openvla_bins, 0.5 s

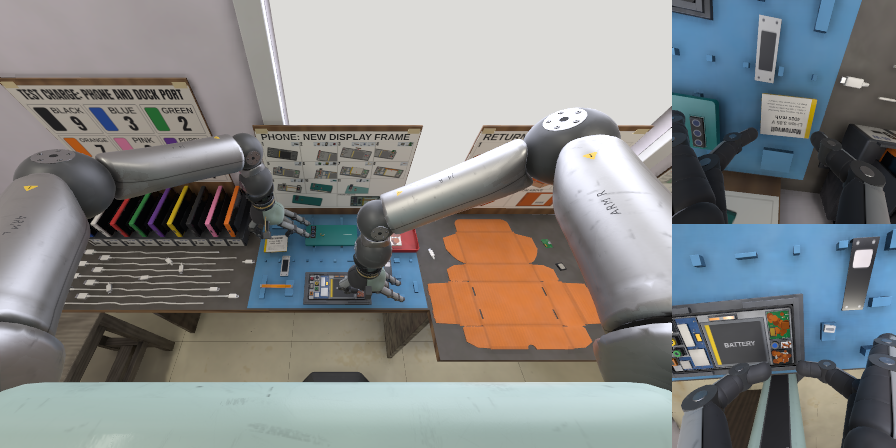R 73 188 713, -1 58 81, 100 1 0, 25, tips 0 -22 129, 23 99 132, 0 20 130, -23 103 129. L -191 31 802, 0 59 81, -100 8 -6, 61, tips 0 40 145, 23 -103 129, 0 -38 147, -23 -103 129. Base. Head 0 54. Camera 718, 0 -59 -81

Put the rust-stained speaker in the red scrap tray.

127 135 139 128 128 128 49 128 128 128 128 128 128 128 128 128 128 128 128 128 128 128 128 128 128 123 128 128 128 128 128 128 128 128 128 128 128 128 128 128 128 128 128
